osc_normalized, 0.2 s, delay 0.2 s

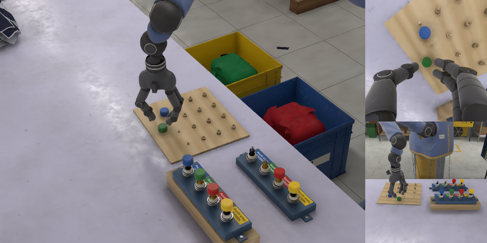R 516 -835 966, 0 1 -100, -22 98 1, 34, tips 0 -29 176, 15 28 178, -15 28 178. Base. Camera 1848 -162 2124, -71 -32 -62, -38 92 -4

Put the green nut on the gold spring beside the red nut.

[0.003, -0.002, -0.096, 0.000, 0.000, 0.000, 0.55, 0.000, 0.000, 0.000, 0.000, 0.000, 0.000, 0.000, 0.000, 0.000, 0.000, 0.000, 0.000]
